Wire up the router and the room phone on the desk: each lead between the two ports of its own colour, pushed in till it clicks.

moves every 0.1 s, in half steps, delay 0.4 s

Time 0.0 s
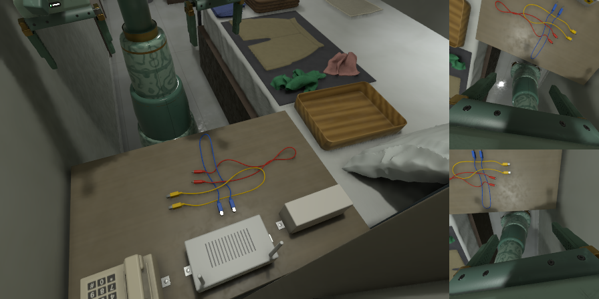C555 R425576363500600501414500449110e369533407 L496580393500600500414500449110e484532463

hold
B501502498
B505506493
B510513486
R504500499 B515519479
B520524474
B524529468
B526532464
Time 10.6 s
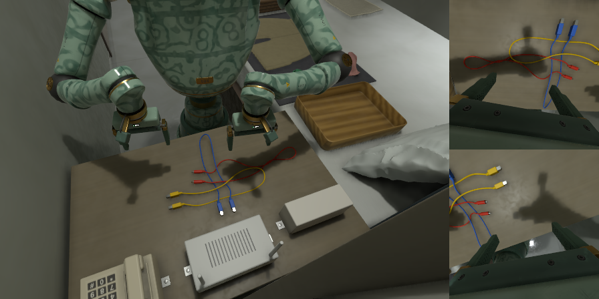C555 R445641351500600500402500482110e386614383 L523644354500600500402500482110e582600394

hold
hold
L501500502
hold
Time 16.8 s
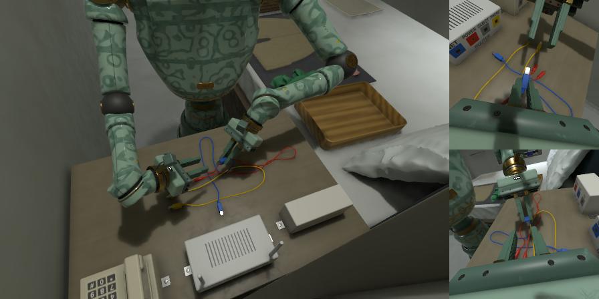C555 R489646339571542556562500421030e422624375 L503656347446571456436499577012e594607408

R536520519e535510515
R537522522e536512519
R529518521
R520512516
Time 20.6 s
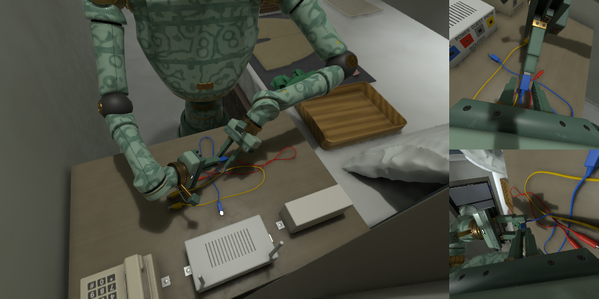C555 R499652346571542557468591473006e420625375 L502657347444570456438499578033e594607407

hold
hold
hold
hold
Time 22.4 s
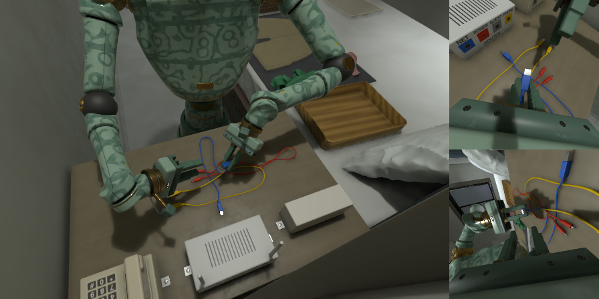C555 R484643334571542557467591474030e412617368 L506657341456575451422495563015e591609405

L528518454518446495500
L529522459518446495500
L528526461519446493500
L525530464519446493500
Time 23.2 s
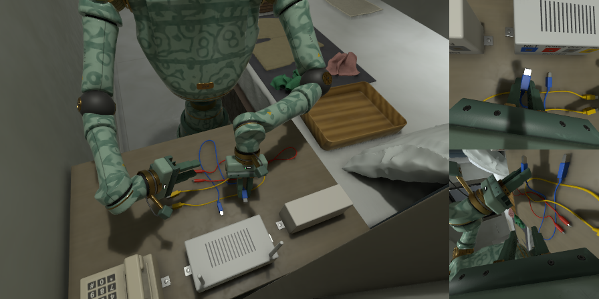C555 R484643334571542557467591474030e412617368 L519663321500591458401495489015e570613391

hold
L484504485
L473508473
L480506475
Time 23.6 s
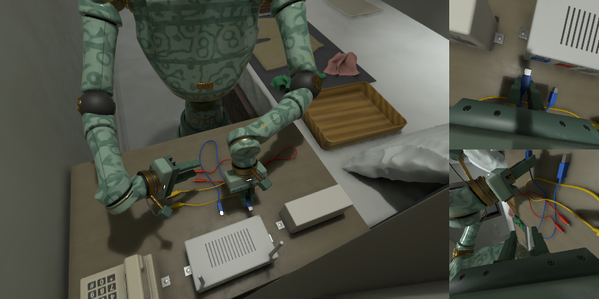C555 R484643334571542557467591474030e412617368 L522667317512593467406500465015e564613388

L496502484
L505498489
L505496489
L504498487e498490491
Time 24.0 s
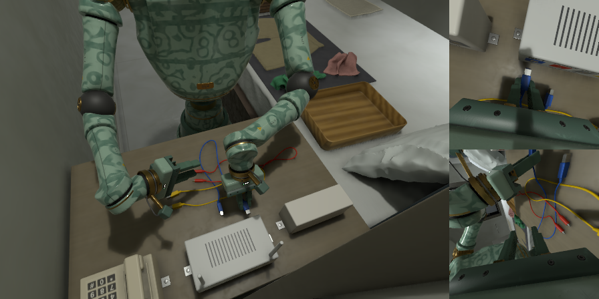C555 R484643334571542557467591474030e412617368 L519668314512594467406500465015e559612386

L502500486e498490491
L502500492
hold
hold
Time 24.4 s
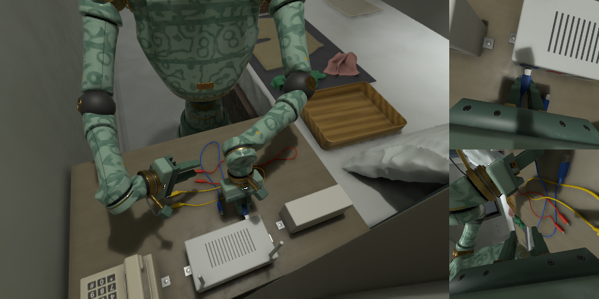C555 R484643334571542557467591474030e412617368 L519669310512594467406500465015e557611384

L505498491
L506498485
L508498481
L508498479
L509500476
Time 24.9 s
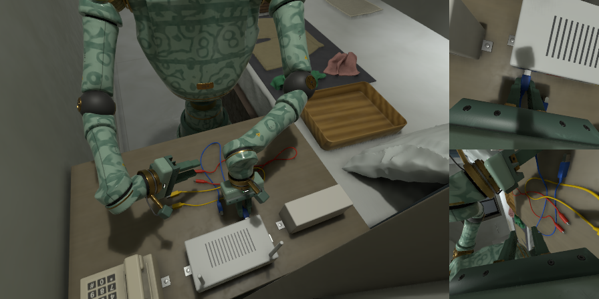C555 R484643334571542557467591474030e412617368 L519669309512594467406500465015e557610383

L511500472
L513500470
L512500474
hold
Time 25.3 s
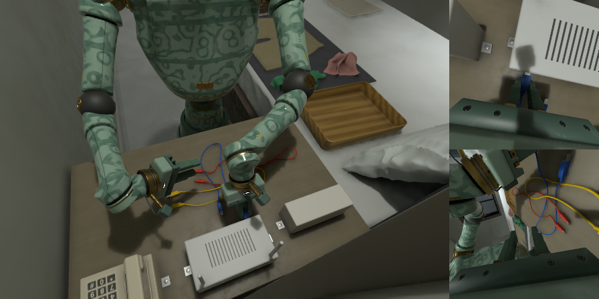C555 R483643334571542557467591474030e412617368 L519669308512594468406500465015e556609382

hold
L506500485
L503500497
L501500502
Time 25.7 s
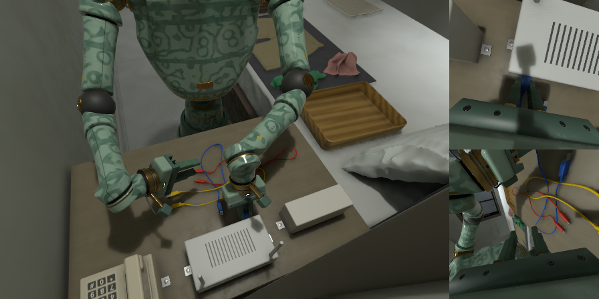C555 R483642335571542557467591474030e412617368 L520669307512594468406500465015e555608382

L499498504
L498498506
hold
hold
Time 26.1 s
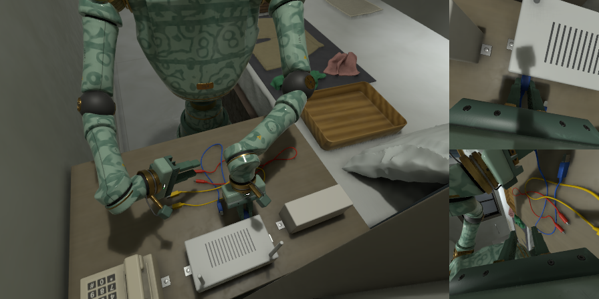C555 R483643334571542557467591474030e412617367 L520669307512594468406500465015e556609382

R492498500481490486500 L499498504500500500516
R486498498464480473500 L499498502
R486498498459476469500
R487498496457474468500 L501494502
R485498495458474467500 L501472504
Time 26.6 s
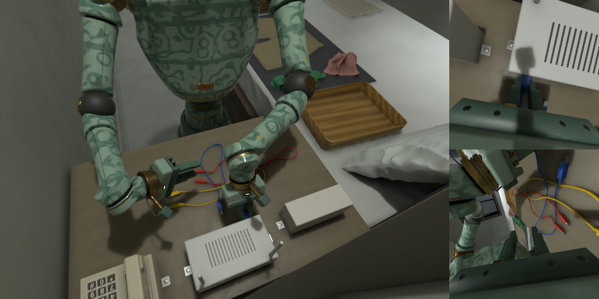C555 R483643333571542557469591472030e412617367 L520669307512593467406500465015e556609383

R484498497458476467500e510508507 L491446510502500501500
R486498498457476468500e512508508 L457444527517502505500
R486498498457476468500e510504503 L421462541534506510500
R485498495459476469500e508504502 L412510543544510513500
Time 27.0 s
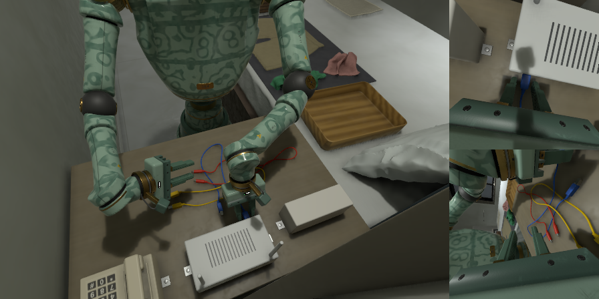C555 R480643333571542557499581441030e413618368 L520668307512594467406500465031e556609383

R485498495459476469500 L424548538544510513500
R487498496457474468500e492496498 L458538523529506509500
R486496498457474468500e483492495 L484512510
R486496498457476468500e483492495
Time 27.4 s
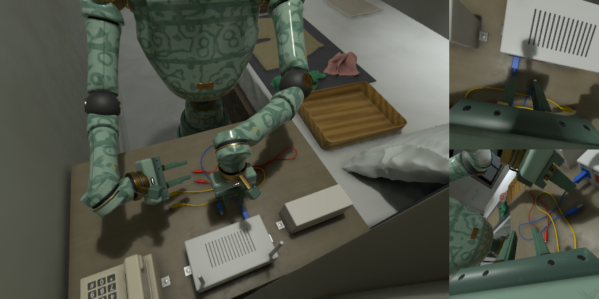C555 R477642332571542556529555422030e414619370 L508659313506598483405500468031e552606380

R487498496461478472500e489494497
R490498497476486482500e494498498
hold
hold
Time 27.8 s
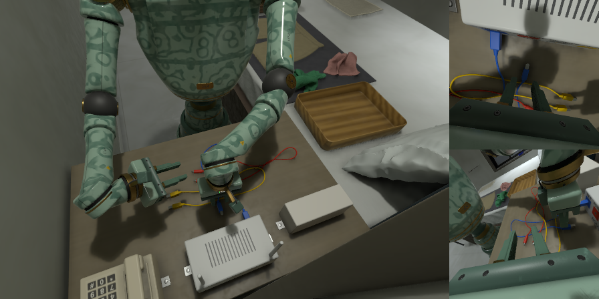C555 R474642331571542556554518418030e413619369 L500666317501600500404501472031e540604377

hold
hold
L500520500500498500500
L498540499
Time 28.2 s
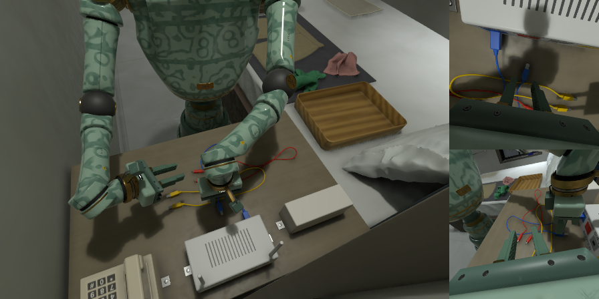C555 R472642330571543556562500422030e412618369 L500666317500600500404500472031e540604377

L498544501
L498534501
L499522502
L500512500
L500506500
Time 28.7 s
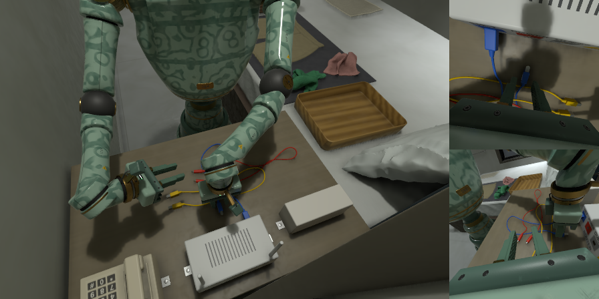C555 R472642330571543556562500421030e412618369 L500670317500600500404500471031e538605378

hold
hold
L501498502500500500469
hold
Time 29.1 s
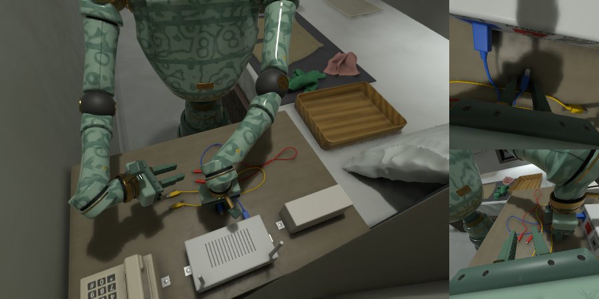C555 R472642330571543556562500421030e412618369 L500676317500600500404500471031e535605378

L500500500
hold
hold
hold
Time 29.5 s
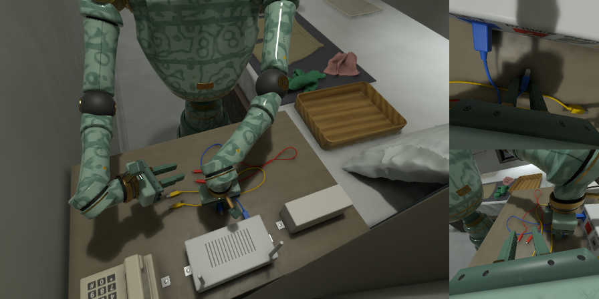C555 R472642330571543556562500421030e412618369 L500676317500600500404500471012e536605378

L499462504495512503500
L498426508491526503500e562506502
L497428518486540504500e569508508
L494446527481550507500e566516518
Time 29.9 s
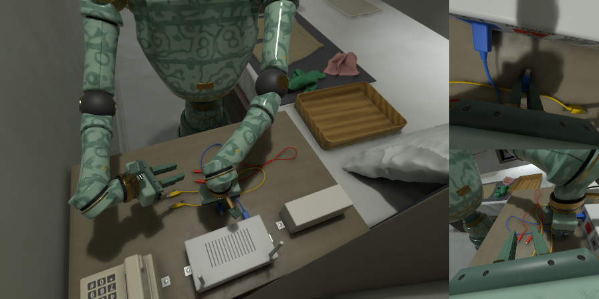C555 R472642330571543556562500421030e412618369 L500676317501600500404500471012e535605378

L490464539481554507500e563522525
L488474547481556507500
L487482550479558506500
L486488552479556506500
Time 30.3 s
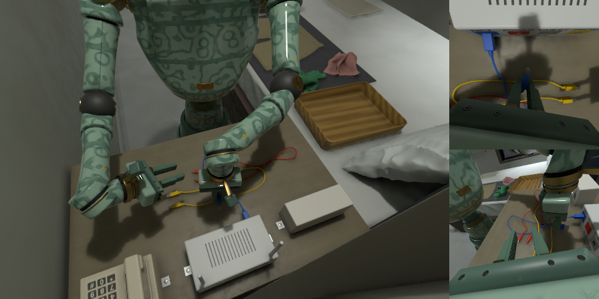C555 R472642330571543556562500421030e412618369 L499663320496600491400496494013e546607379

L487492557479556506500
R505502506 L487492557481556507500
R532518526 L485492556481556507500
R554532543 L487494550481550507500
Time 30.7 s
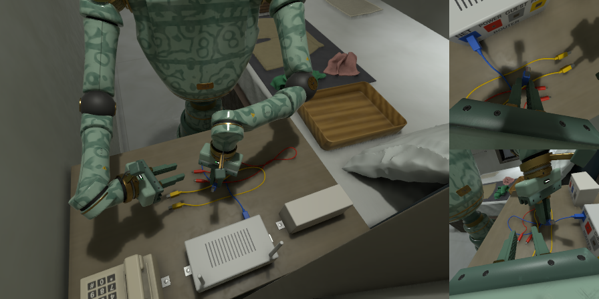C555 R472642330571543556562500421030e412618369 L497658330485597479407494537012e559612386

R541522531 L492496533488530505500
R514506510
L498500499500502500500
hold
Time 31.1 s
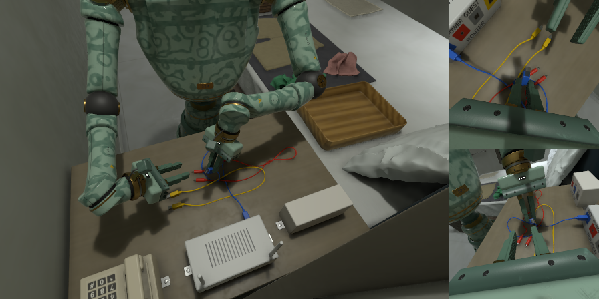C555 R477645334571543556562500422030e413620371 L494657342470592474431498572012e569616394

hold
hold
hold
hold
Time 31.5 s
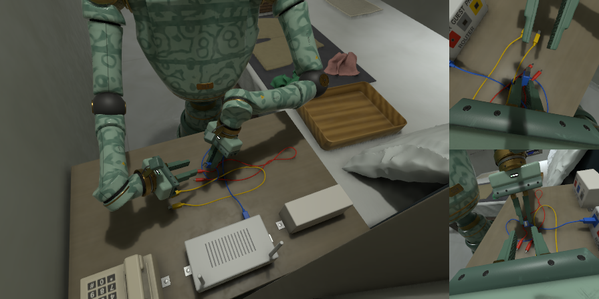C555 R480647336571543556562500421030e416624374 L493656344467590473438500578012e572617396

hold
R503492503487500517500
R507486506473500534500
R508484509469500541500
R507484506472500538500e496492493
R503488503483500522500
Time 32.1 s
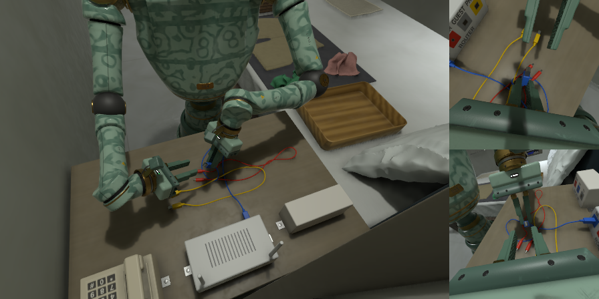C555 R480646336571543556562500421030e416623374 L493656344467590473438500578012e572616396

hold
hold
hold
R515516506
